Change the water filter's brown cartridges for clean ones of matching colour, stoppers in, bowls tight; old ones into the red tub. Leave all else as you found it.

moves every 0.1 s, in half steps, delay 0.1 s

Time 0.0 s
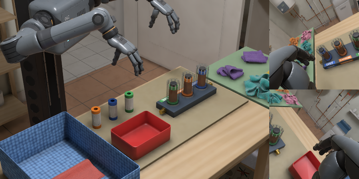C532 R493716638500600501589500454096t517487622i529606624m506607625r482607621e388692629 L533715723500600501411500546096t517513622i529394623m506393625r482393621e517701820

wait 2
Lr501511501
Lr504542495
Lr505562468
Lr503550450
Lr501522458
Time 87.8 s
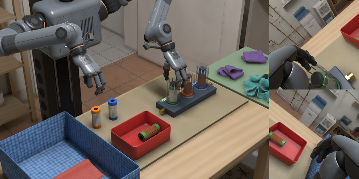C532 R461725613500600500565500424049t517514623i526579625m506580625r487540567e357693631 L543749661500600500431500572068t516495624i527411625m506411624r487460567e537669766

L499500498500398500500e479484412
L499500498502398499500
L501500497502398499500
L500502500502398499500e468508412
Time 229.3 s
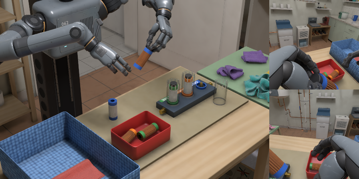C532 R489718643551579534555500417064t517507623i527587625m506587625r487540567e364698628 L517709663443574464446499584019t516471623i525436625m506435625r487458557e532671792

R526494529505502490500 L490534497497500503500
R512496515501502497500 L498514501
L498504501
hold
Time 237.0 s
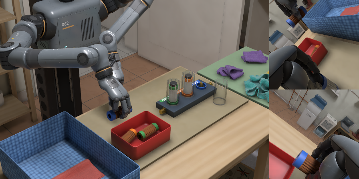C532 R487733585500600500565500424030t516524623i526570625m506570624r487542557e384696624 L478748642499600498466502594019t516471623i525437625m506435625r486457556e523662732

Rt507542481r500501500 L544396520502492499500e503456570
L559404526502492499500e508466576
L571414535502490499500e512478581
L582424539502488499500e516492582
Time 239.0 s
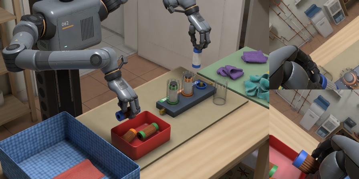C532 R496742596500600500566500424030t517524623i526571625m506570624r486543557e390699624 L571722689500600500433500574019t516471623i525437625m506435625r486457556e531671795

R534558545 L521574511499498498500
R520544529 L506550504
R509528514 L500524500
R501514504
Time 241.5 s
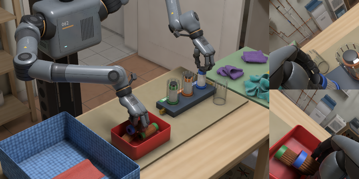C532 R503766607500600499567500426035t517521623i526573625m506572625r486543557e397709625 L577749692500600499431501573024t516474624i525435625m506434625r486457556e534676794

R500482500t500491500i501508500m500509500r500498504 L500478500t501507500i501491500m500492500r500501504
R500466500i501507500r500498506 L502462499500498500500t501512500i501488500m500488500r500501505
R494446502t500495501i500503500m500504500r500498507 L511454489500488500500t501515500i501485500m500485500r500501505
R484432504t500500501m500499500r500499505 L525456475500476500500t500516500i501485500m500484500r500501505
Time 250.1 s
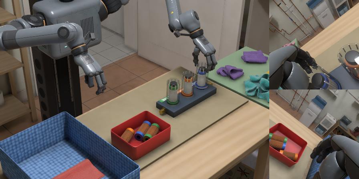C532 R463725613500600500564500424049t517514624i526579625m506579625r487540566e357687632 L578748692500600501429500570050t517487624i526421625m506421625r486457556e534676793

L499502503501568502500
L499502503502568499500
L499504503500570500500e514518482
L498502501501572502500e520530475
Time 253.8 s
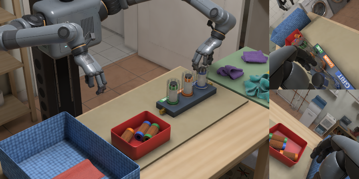C532 R463725613500600500564500424049t517514624i526579625m506579625r487540566e357687632 L578747693500600501572499570067t517495624i527412625m506412625r487459566e541682771

L498500501499400498500
L498500501497410499500
L497500499497424499500
L497500499499430498500
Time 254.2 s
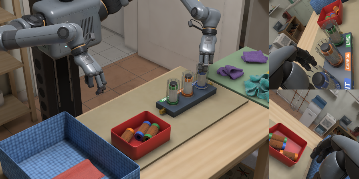C532 R462725613500600500564500424049t517514624i526579625m506579625r487540566e357687632 L578747693500600501506499600067t517495624i527412625m506412625r487459566e536677789

L497500497499432498500
L497500497497430499500
L497500499497430499500
L497500499500422500500
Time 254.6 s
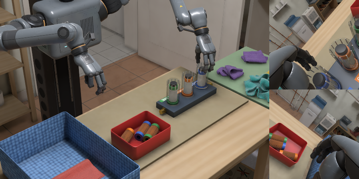C532 R463725613500600500564500424049t517514624i526579625m506579625r487540566e357687632 L578747693500600501455499589067t517495624i527412625m506412625r487459566e533677795

L499500498500412500500
L501500497499404498500
L501500497499400498500
L501500497500400500500e516482419
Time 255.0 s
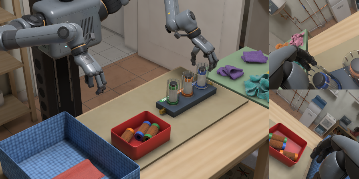C532 R463725613500600500564500424049t517514624i526579625m506579625r487540566e357687632 L578747693500600500410499544067t517495624i527412625m506412625r487459566e535677790

L502500499500398500500
L502500499502398499500
L500502500503398501500e505496402
L500502500503398501500e495490403
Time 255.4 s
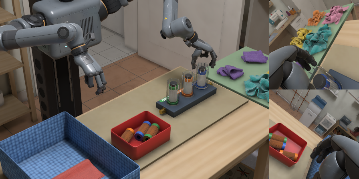C532 R462725613500600500564500424049t517514624i526579625m506579625r487540566e357687632 L578747693500600499405500469067t517495624i527412625m506412625r487459566e539674772

L499500498503400501500
L497500499503414501500
L497502499501430502500e492510441
L498500501500458500500
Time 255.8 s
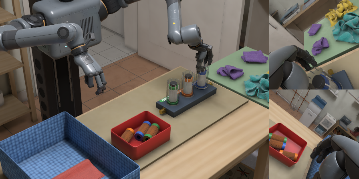C532 R462725613500600500564500423049t517514624i526579625m506579625r487540566e357687632 L578747693500600500449500414067t517495624i527412625m506412625r487459566e538675754

L498498501500486500500
hold
hold
L500502500500504500500t500498500i500501500m500502500
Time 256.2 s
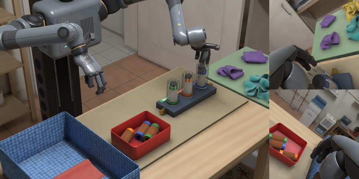C532 R463725613500600500564500424049t517514624i526579625m506579625r487540566e357687632 L578747693500600500466500406067t517495624i527412625m506412625r487459566e537675750

L501504497501508502500t500495500i500505500m500505500
L501504497501508502500t500495500
L499504498500506500500t500495500i500504500m500505500
L500502500499506498500t500495500i500505500m500505500
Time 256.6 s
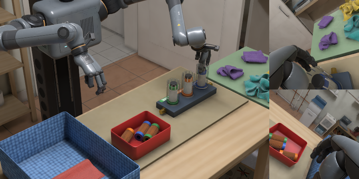C532 R463725613500600500564500424049t517514624i526579625m506579625r487540566e357687632 L578748692499600500462500407060t517491624i527416625m506416625r487459566e537675750

L501500502500506500500t500496500i500505500m500505500
L501500502500506500500t500501500i500505500m500506500
L500500500500508500500t500497500i500501500m500502499
L498500501500524500500t501487499i500504499m500505498r500500498
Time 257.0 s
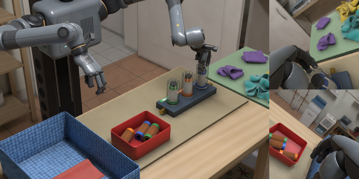C532 R463725613500600500564500424049t517514624i526579625m506579625r487540566e357687632 L578748692500600500458500409054t517490624i527420625m506420625r487459566e537675751

L497500499500548500500t501478498i499508499m500508498r500500497
L500500500500576500500t501477497i499509499m500510498
L501498502500596500500t501478497i499511499m500511498r500500497e504488582
L499498503500604500500r500500497
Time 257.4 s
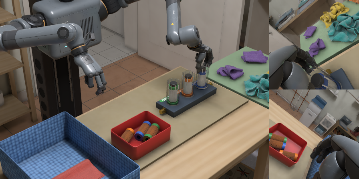C532 R463725613500600500564500424049t517514624i526579625m506579625r487540566e357687632 L578748692500600501436500423051t517487624i527420625m506420625r487459564e538674758

L498500501498608501500
L498500501498608501500r500500497e492508602
L498498501498606501500
L498498501498606501500
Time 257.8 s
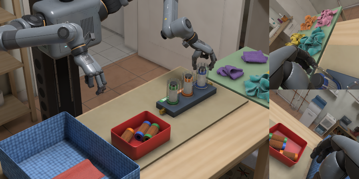C532 R463725613500600500564500424049t517514624i526579625m506579625r487540566e357687632 L578748692500600501400500502051t517487624i527420625m506420625r487459560e538674779

L499498503498606501500m500512497r500499498
L499498503497594499500
L499498503498580501500
L499500503500574500500t500478496r500499499
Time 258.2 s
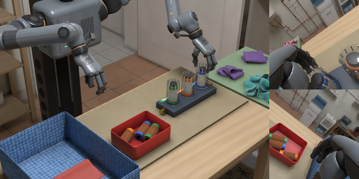C532 R463725613500600500564500424049t517514624i526579625m506579625r487540566e357687632 L578748692501600501430500571051t517487624i527420625m506420625r487458558e534677794

L501500502500570500500e501492491
L501498504501566502500
L503498501501566502500e513512478
L503500501501574502500
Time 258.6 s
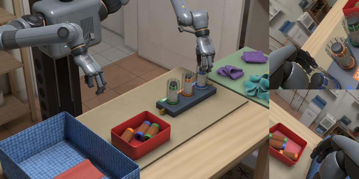C532 R462725613500600500564500423049t517514624i526579625m506579625r487540566e357687633 L577748692501600500477500597051t516487624i527420625m506420625r486458557e534676793

L501500502501582502500e524528457
L500500500501590502500
L500500500501600502500
L500500500501606502500
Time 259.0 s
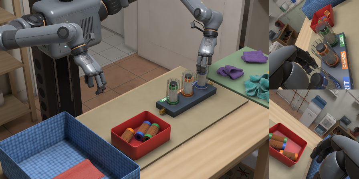C532 R463725613500600500564500424049t517514624i526579625m506579625r487540566e357687633 L577749692501600500536499593051t516487624i527420625m506420625r486457557e539682784

L500500500501606502500e515530389
L500500500501608502500
L500500500503608501500
L500500500503602501500e481518389
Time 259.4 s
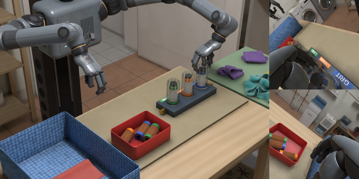C532 R463725613500600500564500424049t517514624i526579625m506579625r487540566e357687632 L578749693501600499588500548051t516487623i527420625m506420625r486457557e543689762

L498500501502588499500
L497500499502578499500t502479497e479500433
L497500499503574501500e471482436
L498500501502568499500e474468450
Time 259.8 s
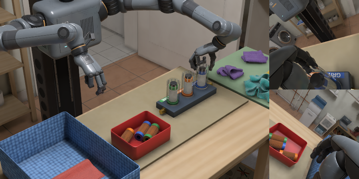C532 R463725613500600500564500424049t517514624i526579625m506579625r487540566e357687632 L578749693500600498598500478051t516487623i527421625m506420625r486457557e539691743

L498500501502550499500
L498500501502524499500
hold
hold
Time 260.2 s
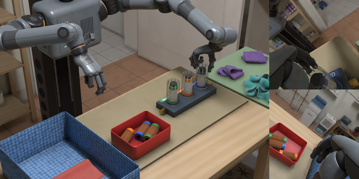C532 R462725613500600500564500424049t517514624i526579625m506579625r487540566e357687632 L578749692500600499579500439051t517488624i526421625m506421625r486457557e536687737

hold
L498498501t501488499i500505499m500505499
Lt500499500i500500501m500501500
L498496501t500501500i500499500m500499500
L498496501500498500500t500501500i500498500m500498500e497492493
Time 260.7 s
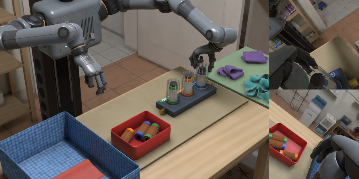C532 R463725613500600500564500424049t517514624i526579625m506579625r487540566e357687632 L578748692500600500579500439053t517490624i527420625m506420625r486457557e536687737

L498496501500480500500t500501500i500498500m500498500
L498498501500456500500t500502500i500497500m500497500
L501500502500430500500t500506500i501493500m500493500r500501504
L501500502500410500500t500505500r500502506e518490547
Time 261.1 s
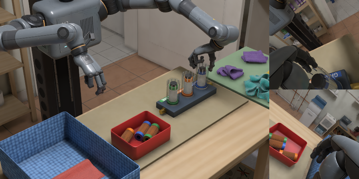C532 R462725613500600500564500424049t517514624i526579625m506579625r487540566e357687632 L577748692500600500591500458059t517492624i527417625m506417625r486458557e536686737

L501500502500400500500t500502500r500502507e524486579
L501500502500398500500r500501505e529498609
L501496502498398501500r500500504
L501494502497398499500
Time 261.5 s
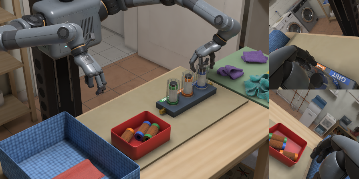C532 R463725613500600500564500424049t517514624i526579625m506579625r487540566e357687632 L578749693500600501595499532067t517495624i527412625m506412625r487460565e541685753

L498496501497398499500
L498498501498400501500
L497500499498400501500e476470593
L500500500499400498500
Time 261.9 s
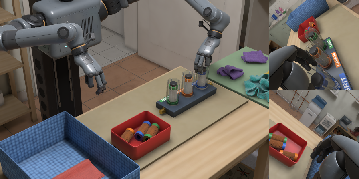C532 R463725613500600500564500424049t517514624i526579625m506579625r487540566e357687632 L578748693500600501547499589067t517495624i527412625m506412625r487460567e540680777

L498498501499412498500
L497498499497426499500
L497500499497432499500
L497500499499434498500
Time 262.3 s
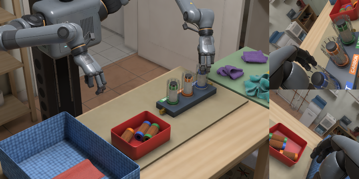C532 R462725613500600500564500424049t517514624i526579625m506579625r487540566e357687632 L578748693500600501491499600067t517495624i527412625m506412625r487460567e535676791

L497500497499434498500
L497500497497432499500
L499500498498424501500
L502500499500416500500
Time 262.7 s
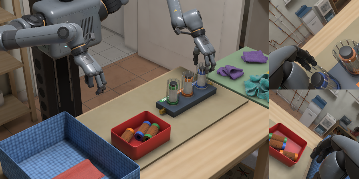C532 R463725613500600500564500424049t517514624i526579625m506579625r487540566e357687632 L577748693500600501444500583067t517495624i527412625m506412625r487460567e533676795

L501498497499408498500
L501500497499404498500
L502500499500400500500
L500502500500398500500e512484410
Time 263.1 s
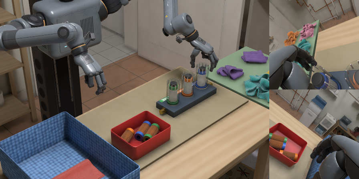C532 R463725613500600500564500424049t517514624i526579625m506579625r487540566e357687632 L578748693500600500402500519067t517495624i527412625m506412625r487460567e536675787

L500502500502398499500
L502500499503398501500
L500500500501398502500e500500404
L500500500503400501500
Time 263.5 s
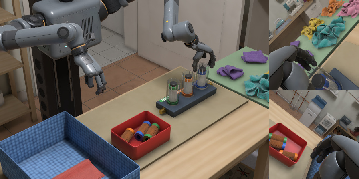C532 R462725613500600500564500423049t517514624i526579625m506579625r487540566e357687632 L578748693500600500411500454067t517495624i527412625m506412625r487460567e538673767

L498500501503412501500
L497502499501428502500
L498500501500454500500
hold
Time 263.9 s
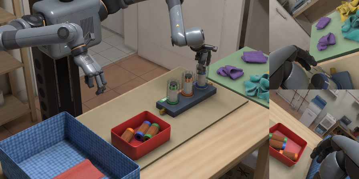C532 R463725613500600500564500424049t517514624i526579625m506579625r487540566e357687632 L578748693500600500463500407067t517495624i527412625m506412625r487460567e538676751

hold
L500500500
Lt500499500m500501500
L499500498500502500500t500495500i500504500m500505500
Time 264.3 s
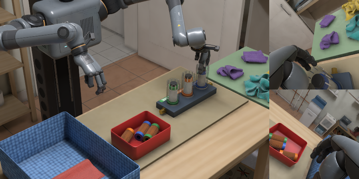C532 R462725613500600500564500424049t517514624i526579625m506579625r487540566e357687632 L578748693500600500465500406067t517495624i527412625m506412625r487460567e538676750

L499500498500506500500
L500500500500508500500t500496500i500504500m500505500
L502500499500506500500t500496500i500504500m500505500
L502500499500504500500t500496500i500504500m500505500
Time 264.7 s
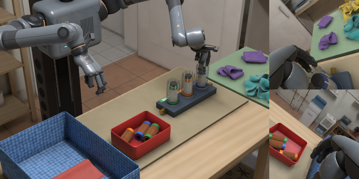C532 R463725613500600500564500424049t517514624i526579625m506579625r487540566e357687632 L578748692500600500462500407058t517491624i527416625m506417625r487460567e538676750

L500502500500506500500t500501500i500504500m500505500e498492501
L500500500500506500500i500505500m500500499
L500500500498506501500i500505500
L499500498498520501500t500495500i500502500m500503500
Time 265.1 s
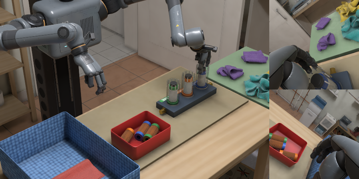C532 R463725613500600500564500424049t517514624i526579625m506579625r487540566e357687632 L578748692500600501458501409054t517491624i527420625m506420625r487460567e537675750

L499500498500540500500t501486499i500505499m500507499r500500498
L499500498500566500500t501479497i499509498m500511498r500500497
L498500501500590500500t501479497i499511498m500511497r500500497
L498498501500604500500t501478497i499512498m500513497r500500497e501490592
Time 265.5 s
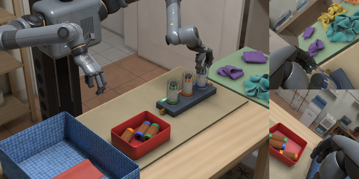C532 R463725613500600500564500424049t517514624i526579625m506579625r487540566e357687632 L578749692500600500433500425051t517488624i526421625m506421624r487459565e538674757

L498498501498606501500t501479497r500500497
L498498501498606501500r500500497
L498498501500608500500r500500497
L496498501500608500500e482512588
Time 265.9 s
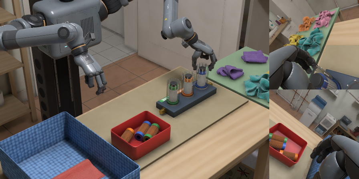C532 R463725613500600500564500424049t517514624i526579625m506579625r487540566e357687632 L578749692500600501400500496050t517488624i526421624m506421624r487459561e538674778

L496498501498606501500r500499497
L498498501498598501500
L499498503498582501500
L499498503499574503500i499512499r500499499
